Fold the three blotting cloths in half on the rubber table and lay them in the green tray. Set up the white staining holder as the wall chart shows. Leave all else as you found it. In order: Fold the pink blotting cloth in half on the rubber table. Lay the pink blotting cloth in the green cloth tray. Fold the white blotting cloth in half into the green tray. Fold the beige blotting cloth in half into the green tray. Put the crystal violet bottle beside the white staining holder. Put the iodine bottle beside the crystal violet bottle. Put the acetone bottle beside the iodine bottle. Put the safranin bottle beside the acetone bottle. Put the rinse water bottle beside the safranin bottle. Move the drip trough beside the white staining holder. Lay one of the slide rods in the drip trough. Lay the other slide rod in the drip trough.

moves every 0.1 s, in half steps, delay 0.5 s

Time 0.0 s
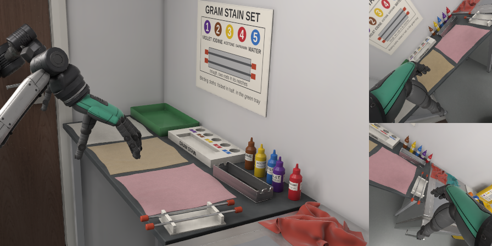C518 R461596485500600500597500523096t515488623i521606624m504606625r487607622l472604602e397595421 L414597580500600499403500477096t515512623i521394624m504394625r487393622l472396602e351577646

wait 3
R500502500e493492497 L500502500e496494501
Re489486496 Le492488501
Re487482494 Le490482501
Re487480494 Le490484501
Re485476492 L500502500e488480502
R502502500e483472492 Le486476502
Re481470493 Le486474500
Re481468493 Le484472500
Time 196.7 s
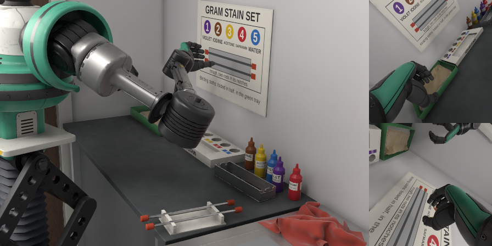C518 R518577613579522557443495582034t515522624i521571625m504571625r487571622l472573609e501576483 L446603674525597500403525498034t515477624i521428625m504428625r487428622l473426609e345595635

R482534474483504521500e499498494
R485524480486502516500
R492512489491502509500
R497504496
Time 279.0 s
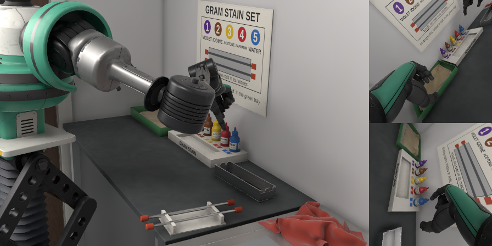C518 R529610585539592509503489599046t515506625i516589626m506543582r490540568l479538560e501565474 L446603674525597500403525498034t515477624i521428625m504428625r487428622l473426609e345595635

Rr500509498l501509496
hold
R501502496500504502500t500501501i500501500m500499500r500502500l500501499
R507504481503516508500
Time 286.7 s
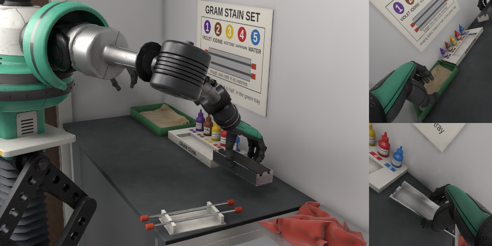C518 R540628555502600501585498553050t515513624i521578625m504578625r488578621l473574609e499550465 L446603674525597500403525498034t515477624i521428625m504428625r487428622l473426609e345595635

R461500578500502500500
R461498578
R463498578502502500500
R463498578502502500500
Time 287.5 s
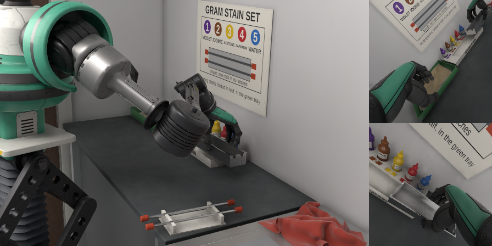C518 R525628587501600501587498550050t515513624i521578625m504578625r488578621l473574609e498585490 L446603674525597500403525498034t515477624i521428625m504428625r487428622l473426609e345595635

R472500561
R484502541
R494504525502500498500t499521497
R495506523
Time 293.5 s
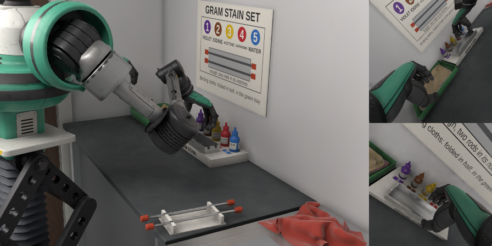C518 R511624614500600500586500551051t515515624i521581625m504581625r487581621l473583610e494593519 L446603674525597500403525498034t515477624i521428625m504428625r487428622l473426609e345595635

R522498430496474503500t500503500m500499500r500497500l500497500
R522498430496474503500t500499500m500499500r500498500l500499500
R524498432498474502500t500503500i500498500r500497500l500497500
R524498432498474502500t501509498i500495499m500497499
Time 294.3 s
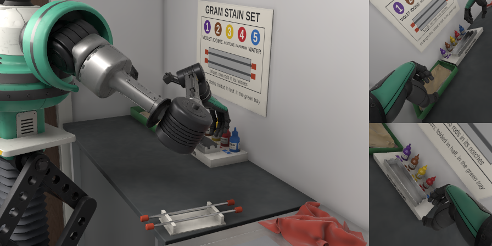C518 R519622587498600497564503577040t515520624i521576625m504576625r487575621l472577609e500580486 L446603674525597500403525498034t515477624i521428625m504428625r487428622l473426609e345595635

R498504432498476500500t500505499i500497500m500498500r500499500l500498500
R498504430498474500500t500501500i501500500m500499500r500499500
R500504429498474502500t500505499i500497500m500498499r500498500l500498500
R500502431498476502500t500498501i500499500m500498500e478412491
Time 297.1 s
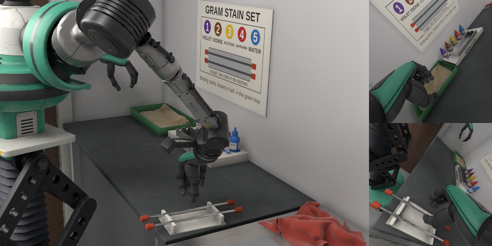C518 R504631506500600500461500592026t515526624i521567625m504567625r488568621l472570610e473523447 L446603674525597500403525498034t515477624i521428625m504428625r487428622l473426609e345595635

R498516498t500501500i500499500m500499500r500498500l500499500
R498516498t500503500i500499500
R498518500t500500501i500499500m500499500l500499500
R500518500t500503500i500499500
R498518498t499500500i500499500m500499500r500499500l500498500
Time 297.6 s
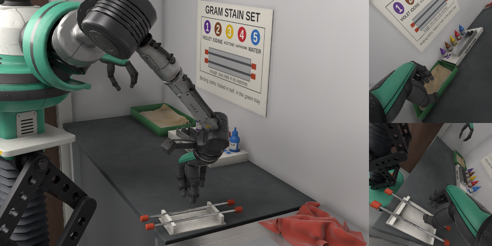C518 R504632506500600500461500592025t515527624i521567625m504567625r488568621l472569610e474524447 L446603674525597500403525498034t515477624i521428625m504428625r487428622l473426609e345595635

R498514498t500499500
R498510498t500499500
R500506500
hold
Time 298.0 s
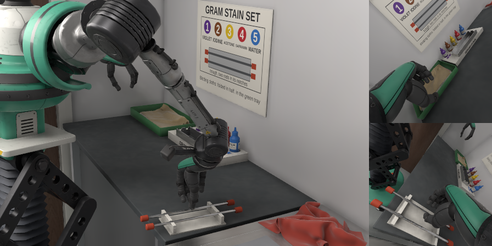C518 R503636506500600500461500592021t515529625i521565625m504566625r488566621l472568610e476526447 L446603674525597500403525498034t515477624i521428625m504428625r487428622l473426609e345595635

hold
hold
Rt500505500i500496500m500496500r500496500l501494500
hold
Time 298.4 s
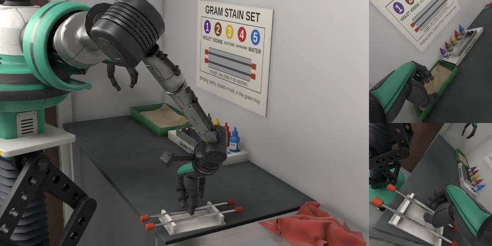C518 R503639506500600500461500592020t515529624i521565625m504565625r488565621l472567610e477527448 L446603674525597500403525498034t515477624i521428625m504428625r487428622l473426609e345595635

Rt500505500i500496500m500495500r500496500l500494500
Rt500505500i500496500m500495500r500496500l500494500
Rt500504500i500496500m500495500r500496500l500494500
Rt500505500i500495500m500495500r500496500l500494499
Rt500499500i500495500m500495500r500495500
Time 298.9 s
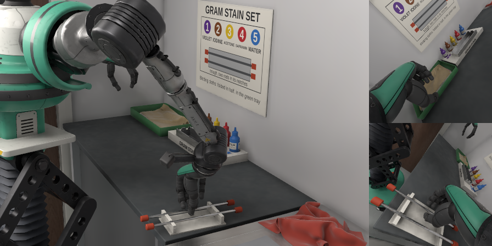C518 R503639506500600500461500592016t515532624i521563625m504563625r488563621l472563610e477527448 L446603674525597500403525498034t515477624i521428625m504428625r487428622l473426609e345595635

Ri500495500m500495500r500495500l500498500
Ri500495500m500500499r500495500
Rt501508498i500499499m500500499r500495500l500498500
Rt501514496i500499498r500497500
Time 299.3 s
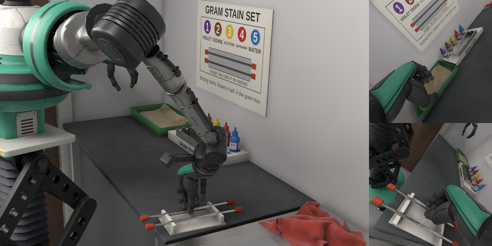C518 R503639506500600500461500592006t515536625i521558625m504557625r488558621l472556610e477527448 L446603674525597500403525498034t515477624i521428625m504428625r487428622l473426609e345595635

Rt501515496i500498498m500498500
Rt501512496m500498499r500498499
R500496500i499496499m500497499
R498490500t501510497r501497499
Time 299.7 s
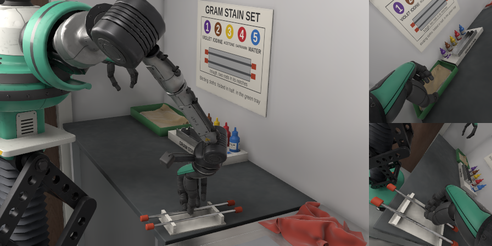C518 R503639506500600500461500592004t515534625i521553626m504554625r488552622l472553609e477527448 L446603674525597500403525498034t515477624i521428625m504428625r487428622l473426609e345595635

R498486500t500508498
R498484500t500504499i500499499m501500500r500499500e496486503
R500480500t501504499i500497499m501500500r500501500l500502500
R500478500t501506498i500496499m500499500
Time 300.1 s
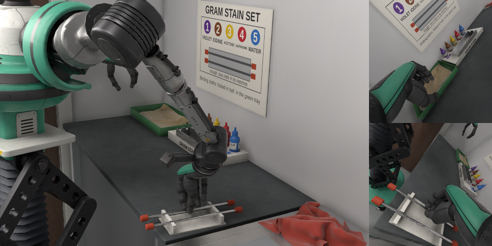C518 R503639506500600500461500592001t515538624i521554625m504554625r487551622l472551609e477527448 L446603673525597500403525498034t515477624i521428625m504428625r487428622l473426609e345595635

R500474500t501506498
R500474500i500495498
R500478500t501506498
hold
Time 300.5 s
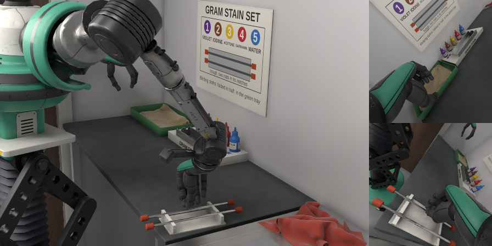C518 R503635506500600500461500592000t515543623i521554625m505552624r488549621l472552609e476525448 L446603674525597500403525498034t515477624i521428625m504428625r487428622l473426609e345595635

Rt501500500i500498500m500501500r500501500
hold
hold
R500504500t500499500i500499499m500501500r500501500l500501500
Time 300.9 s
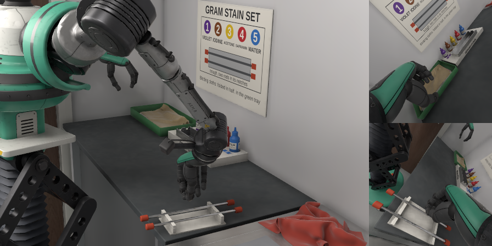C518 R503630506500600500461500592000t515544623i521553625m504552625r488550621l472553609e473522447 L446603674525597500403525498034t515477624i521428625m504428625r487428622l473426609e345595635

R500508500t500495501i500504500m500505501r499507501l500506501
R500512500t500489501i500509500m500510501r500508500l500508500
R500512500t500488500i500510500m500510500r500512500l500511500
R500514500t500492500l500508500
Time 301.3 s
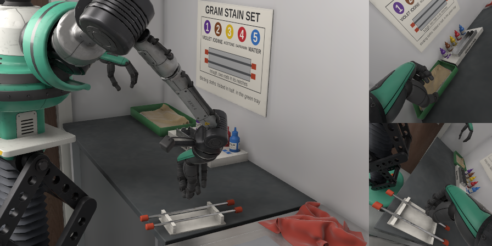C518 R503630506500600500461500592000t515543623i521553626m504553625r488550621l472553609e473522447 L446603674525597500403525498034t515477624i521428625m504428625r487428622l473426609e345595635

R500514500m500503500r500506500
R500512500l501502500
R500510500
R500512500
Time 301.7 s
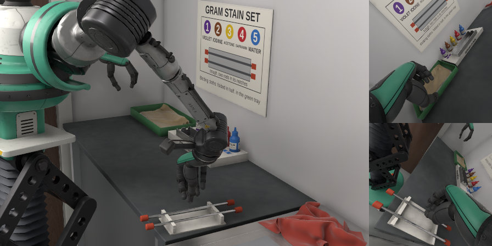C518 R503632506500600500461500592013t515533624i521561625m504561625r488559621l472562609e474523447 L446603674525597500403525498034t515477624i521428625m504428625r487428622l473426609e345595635

R500516500
R500518500
R500516500
R500514500
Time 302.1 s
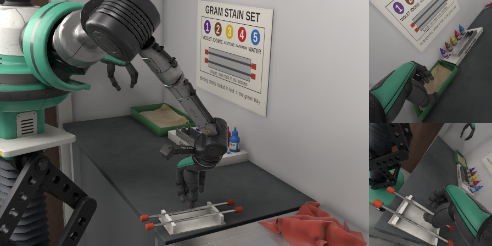C518 R503635506500600500461500592020t515529624i521564625m504564625r488565621l473567609e475525447 L446603674525597500403525498034t515477624i521428625m504428625r487428622l473426609e345595635

R500512500
hold
hold
hold
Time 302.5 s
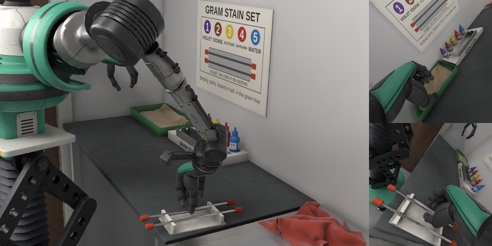C518 R503638506500600500461500592020t515529624i521564625m504564625r488565621l473567609e477527448 L446603674525597500403525498034t515477624i521428625m504428625r487428622l473426609e345595635

Rt500505500i500496500m500495500r500496500l500495500
hold
Ri500496500m500495500r500496500l500495500
Rt500504500i500496500m500495500r500495500l500495500
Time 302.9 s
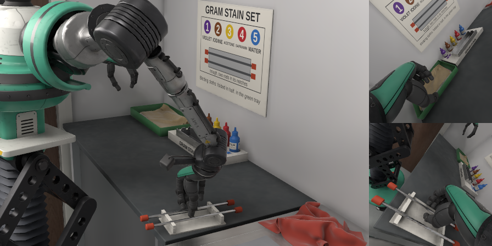C518 R503640506500600500461500592020t515529624i521564625m504564625r488565621l473567609e478528448 L446603674525597500403525498034t515477624i521428625m504428625r487428622l473426609e345595635

Rt500504500i500496500m500495500l500495500
Rt500504500i500495500m500495500r500495500l500494500
Rt500504500i500495500m500495500r500495500l500494500
Rt500499500i500495500m500499500r500495500
Rt500502499i499499499m500499499r500494500l500496500
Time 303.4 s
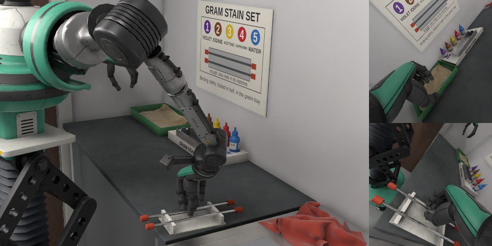C518 R503640506500600500461500592009t515535624i521559625m504558625r488560621l473560609e478528448 L446603674525597500403525498034t515477624i521428625m504428625r487428622l473426609e345595635

Rt500508498i499498499m500498499
Rt501513496i499497498m500497498r500499500
Rt501514495i500496498r500497499
Ri500495498m500496498
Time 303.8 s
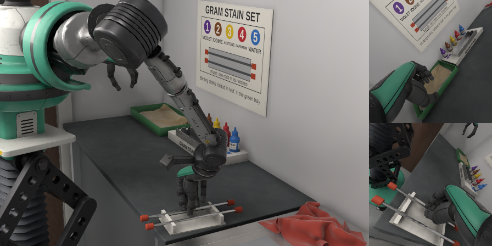C518 R503640506500600500461500592003t515536625i522554626m504554626r488554622l472553610e478528448 L446603674525597500403525498034t515477624i521428625m504428625r487428622l473426609e345595635

Rt501512496r501496498l500499500
hold
Rr501496498
hold
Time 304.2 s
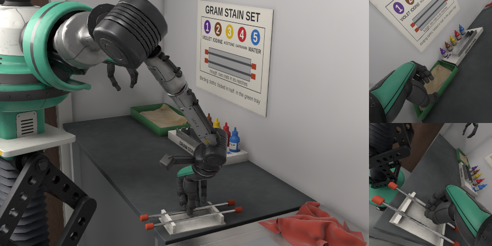C518 R503640506500600500461500592001t515537625i521554625m504553625r487553623l472551610e478528448 L446603674525597500403525498034t515477624i521428625m504428625r487428622l473426609e345595635

R500498500500500500500
R500494500500498500500
R500490500500496500500
R500488500
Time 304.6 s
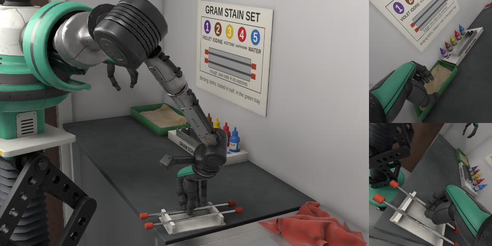C518 R503640506500600500461500592001t515538624i521554625m503553625r487552622l472550610e478528448 L446603674525597500403525498034t515477624i521428625m504428625r487428622l473426609e345595635

R500486500
R500486500
R500486500
R498484500
R500482500
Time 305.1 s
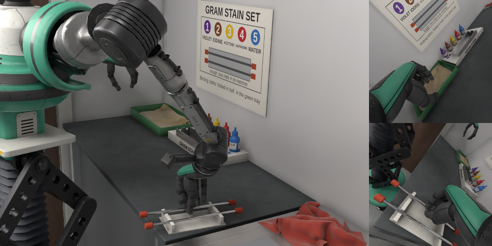C518 R503638506500600500459500591000t516538624i521555625m503553625r487551622l472550610e478527448 L446603674525597500403525498034t515477624i521428625m504428625r487428622l473426609e345595635

R500482500t499511496i499493497r500499500
R500482500
R500482500
R500486500t501507498i500496499r500499499
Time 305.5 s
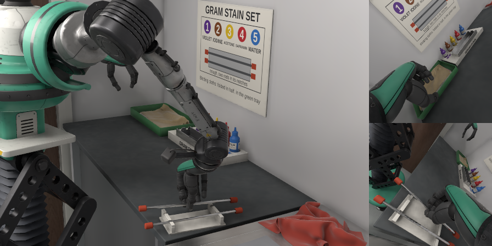C518 R503635506500600500459500591000t516539624i521555625m503552625r487550621l472550610e476525448 L446603674525597500403525498034t515477624i521428625m504428625r487428622l473426609e345595635

hold
hold
hold
Ri500495498
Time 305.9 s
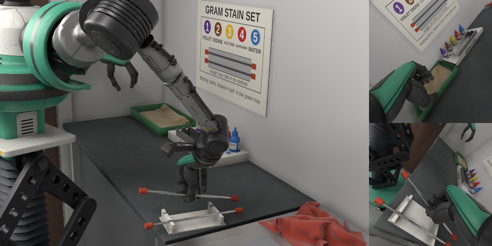C518 R503632506500600500460500591000t515543623i520553624m504550624r487550622l472550610e474523447 L446603674525597500403525498034t515477624i521428625m504428625r487428622l473426609e345595635

hold
R502492500
R505482503
R509476505
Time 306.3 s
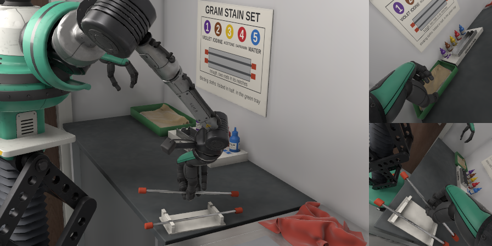C518 R503631506500600500460500591000t515543623i521553625m504550624r487549621l472550610e474523447 L446603674525597500403525498034t515477624i521428625m504428625r487428622l473426609e345595635

R511474504
R516476512500504500500
R520482525498510500500
R525486535498516500500
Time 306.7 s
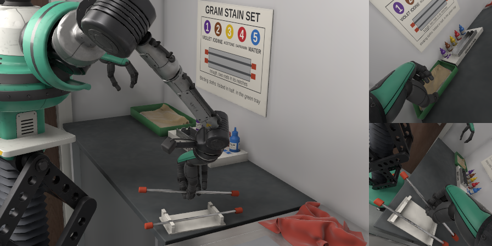C518 R504629506500600500459500591000t515543623i521553625m504550624r487549621l472550610e473522447 L446603674525597500403525498034t515477624i521428625m504428625r487428622l473426609e345595635

R528488538498518498500
R528488536498518498500
R526490537498518498500e522496515
R526490537498518500500
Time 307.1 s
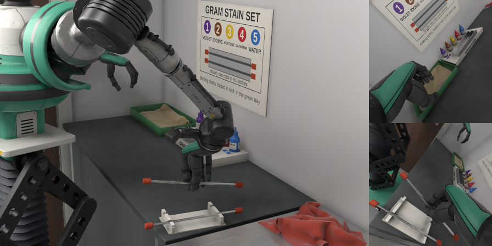C518 R506625508500600500461500592000t515543623i521553625m504550624r487549621l472550610e472521447 L446603674525597500403525498034t515477624i521428625m504428625r487428622l473426609e345595635

R528488538498518500500
R528488538498516498500
R528488538498516498500
R522490539500518500500
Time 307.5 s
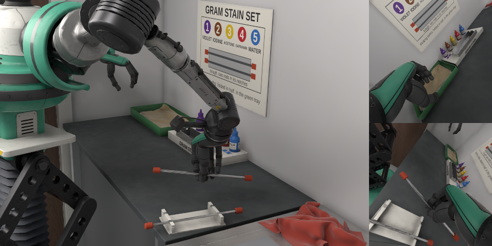C518 R512623516500600498473502596000t515543623i521553625m504550624r487549621l472550610e475522448 L446603674525597500403525498034t515477624i521428625m504428625r487428622l473426609e345595635

R513492545500518500500
R506496552500518500500
R504496554502518502500
R504496552502518502500
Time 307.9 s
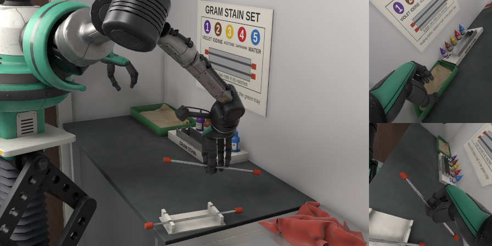C518 R518621523500600496485504599000t515543623i521553625m504550624r487549621l472550610e480521451 L446603674525597500403525498034t515477624i521428625m504428625r487428622l473426609e345595635

R503496550502518502500
R503498550500518500500
R502498552502518502500
R502496554502518502500
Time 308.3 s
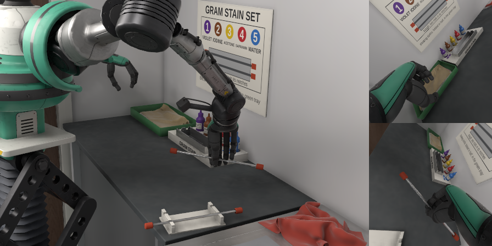C518 R521620533499600495498505600000t515543623i521553625m504550624r487549621l472550610e485522455 L446603673525597500403525498034t515477624i521428625m504428625r487428622l473426609e345595635

R504496552502518502500e526506527
R504496552500518502500
R502496552502518502500
R502496552502518502500
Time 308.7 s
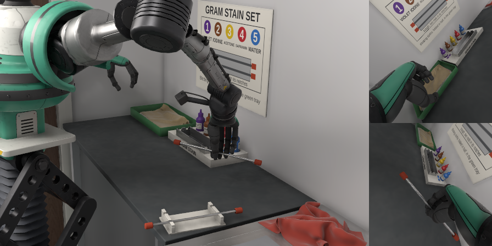C518 R521620544498600496511504599000t515543623i521553625m504550624r487549621l472550610e490523459 L446603674525597500403525498034t515477624i521428625m504428625r487428622l473426609e345595635

R502496552502518502500
R504496552502518502500
R507496549502518500500
R506498552502520500500
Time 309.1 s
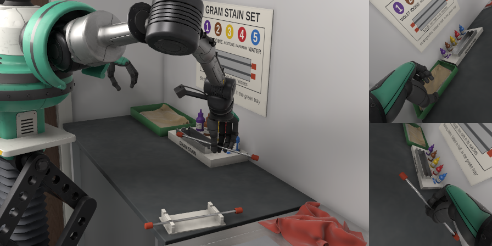C518 R522619556496600497525504597000t515543623i521553625m504550624r487549621l472550610e497527465 L446603674525597500403525498034t515477624i521428625m504428625r487428622l473426609e345595635

R498498559502518502500
R491498566502516502500
R487498567504516501500
R487500565504518501500
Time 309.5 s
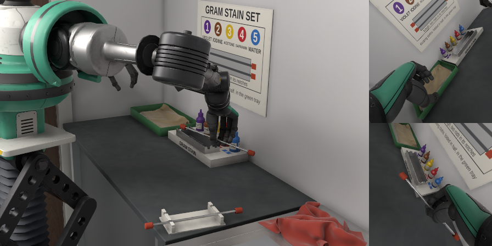C518 R523619567494600499537503593000t515543623i521553625m504550624r487549621l472550610e498552464 L446603674525597500403525498034t515477624i521428625m504428625r487428622l473426609e345595635

R489500564504518501500
R489498564504516501500
R489498564504516501500
R489498564504518501500
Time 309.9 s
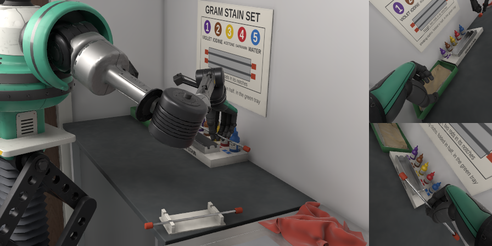C518 R522619578493600501548502588000t515543623i521553625m504550624r487549621l472550610e497571471 L446603673525597500403525498034t515477624i521428625m504428625r487428622l473426609e345595635

R491500564502518502500
R491500562502518502500
R489500562504516501500
R490504556504514501500
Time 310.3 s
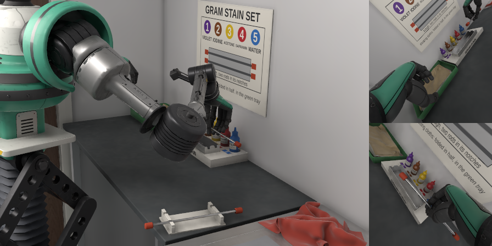C518 R519619593492600505560501580000t515543623i521553625m504550624r487549621l472550610e497586488 L446603674525597500403525498034t515477624i521428625m504428625r487428622l473426609e345595635

R492512546502512502500
R494520539502510502500
R492524540502508502500
R492524542502508502500
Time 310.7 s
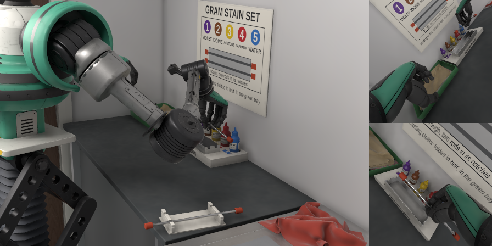C518 R517619607491599508570500572000t515543623i521553625m504550624r487549621l472550610e496592503 L446603674525597500403525498034t515477624i521428625m504428625r487428622l473426609e345595635

R494522539500508500500
R494516527500506500500
R498506512
hold
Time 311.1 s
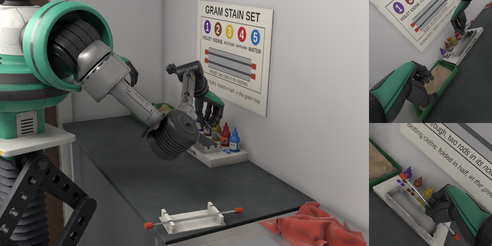C518 R516623615490599510574501567000t515543623i521553625m504550624r487549621l472550610e494594510 L446603674525597500403525498034t515477624i521428625m504428625r487428622l473426609e345595635

hold
hold
R500504500502502502500
R500508498503502504500
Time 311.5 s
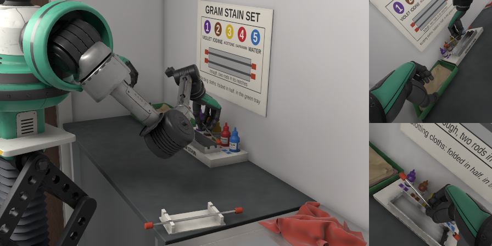C518 R515627622490599511577501563000t515543623i521553625m504550624r487549621l472550610e492596518 L446603674525597500403525498034t515477624i521428625m504428625r487428622l473426609e345595635

R500510498503504504500
R502508498503504504500
R500508500
R500506500
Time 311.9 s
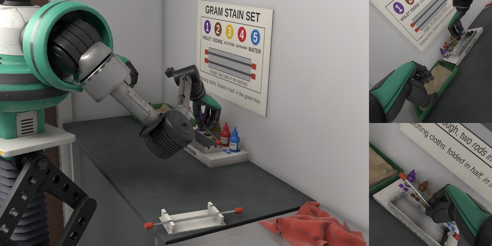C518 R515627622490599511578501563000t515543623i521553625m504550624r487549621l472550610e491596517 L446603674525597500403525498034t515477624i521428625m504428625r487428622l473426609e345595635

R500506500
R500506498
R500506498
R500506500
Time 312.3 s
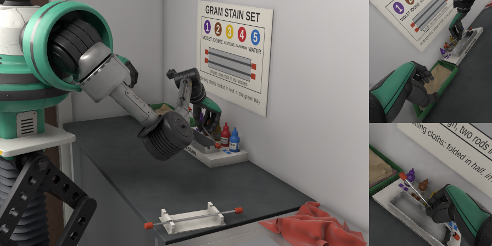C518 R515629622488598513579502561000t515543623i521553625m504550624r487549621l472550610e491597517 L446603674525597500403525498034t515477624i521428625m504428625r487428622l473426609e345595635

R500506500
R498504500
R500502500
hold
